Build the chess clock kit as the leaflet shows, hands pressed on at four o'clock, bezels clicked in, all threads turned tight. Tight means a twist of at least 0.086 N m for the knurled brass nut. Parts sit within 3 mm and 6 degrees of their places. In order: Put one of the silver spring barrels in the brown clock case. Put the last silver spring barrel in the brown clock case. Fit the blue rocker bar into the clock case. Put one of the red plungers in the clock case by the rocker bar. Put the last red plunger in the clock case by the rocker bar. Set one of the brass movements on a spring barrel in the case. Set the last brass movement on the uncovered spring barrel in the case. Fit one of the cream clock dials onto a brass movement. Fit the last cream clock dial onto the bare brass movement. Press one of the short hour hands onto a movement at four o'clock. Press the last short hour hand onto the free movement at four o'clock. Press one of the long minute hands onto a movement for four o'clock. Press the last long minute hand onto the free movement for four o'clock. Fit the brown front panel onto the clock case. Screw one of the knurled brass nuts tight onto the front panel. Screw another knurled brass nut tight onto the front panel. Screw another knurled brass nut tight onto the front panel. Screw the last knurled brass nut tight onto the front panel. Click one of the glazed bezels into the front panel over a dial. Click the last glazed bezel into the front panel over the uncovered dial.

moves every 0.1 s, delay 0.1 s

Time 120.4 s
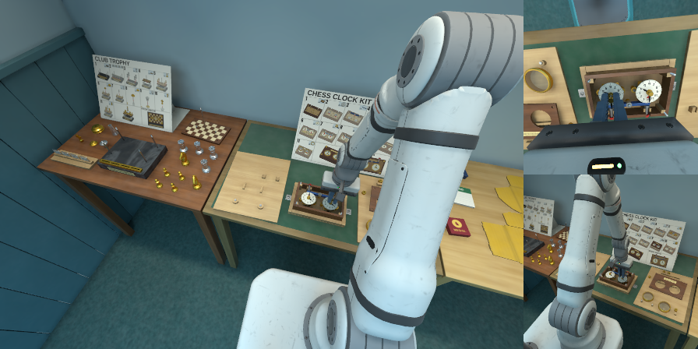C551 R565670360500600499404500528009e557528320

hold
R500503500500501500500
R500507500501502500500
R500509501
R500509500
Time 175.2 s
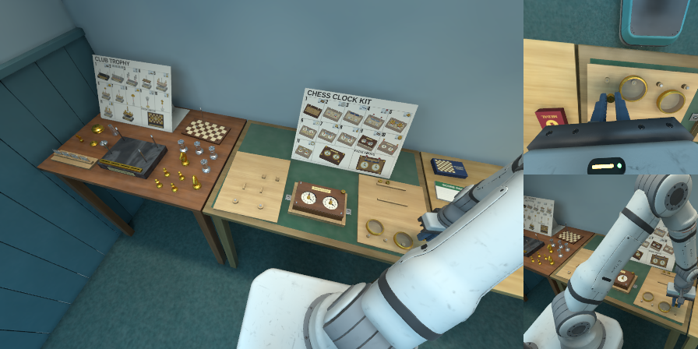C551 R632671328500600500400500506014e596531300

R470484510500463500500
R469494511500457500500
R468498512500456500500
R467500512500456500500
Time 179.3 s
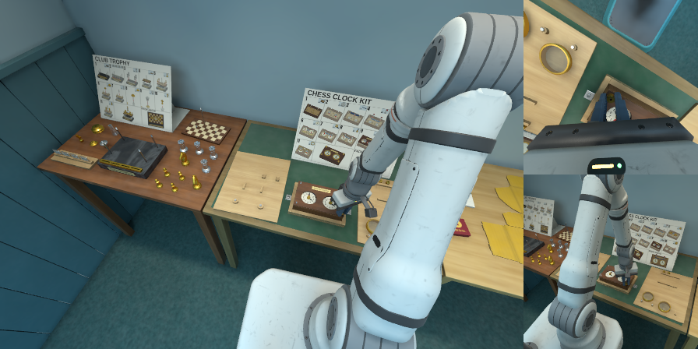C551 R572674350500600499401500489014e563528319

R500501501501557500500
R500501501501557500500
R500501501500557500500
R500501501500556500500
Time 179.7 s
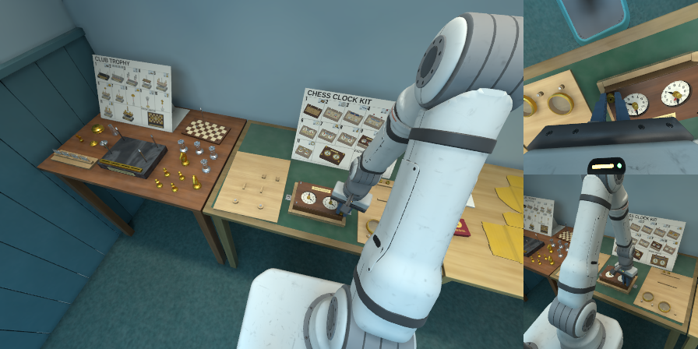C551 R572674350500600499433501574014e563528319

R500501501501556500500
R500501501501557499500
R500501501500557499500
R500501501500557500500
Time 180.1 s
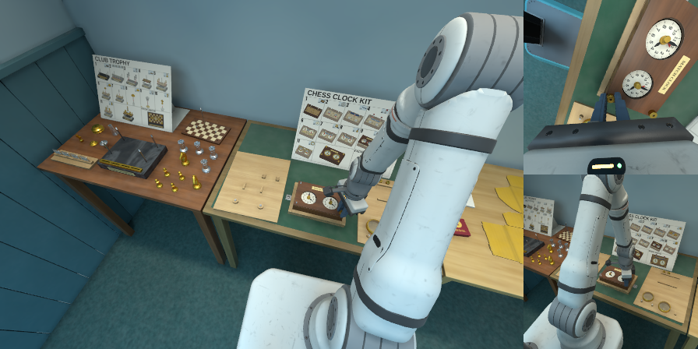C551 R572674350501600499510501599014e563528319

R500501500501557500500
R500501500501557500500
R500501500501557500500
R500501500500557500500
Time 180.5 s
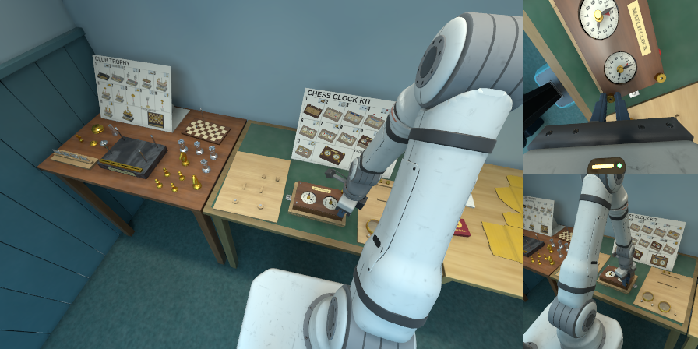C551 R572674350500600500575500567014e563528318

R500501500500557500500
R500501500500553500500
R500501500500533500500
R500501500500513500500
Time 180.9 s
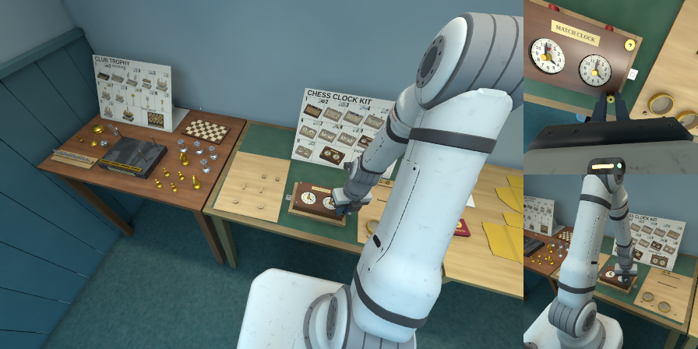C551 R572674350500600500600500493014e563528319

hold
hold
R500501500500500500510
R500501500500500500505
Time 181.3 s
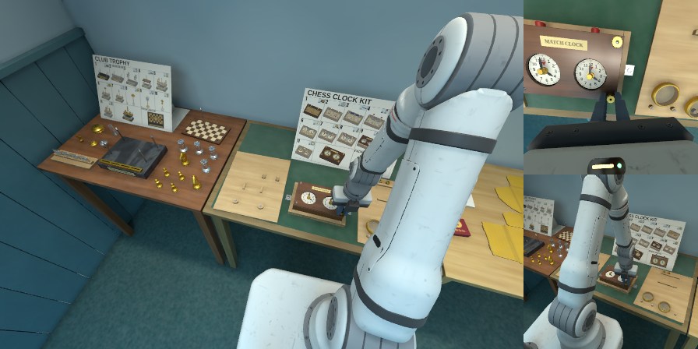C551 R572674350500600500599500490014e563528319

hold
hold
R500500500500496500500
R500499500500476500500
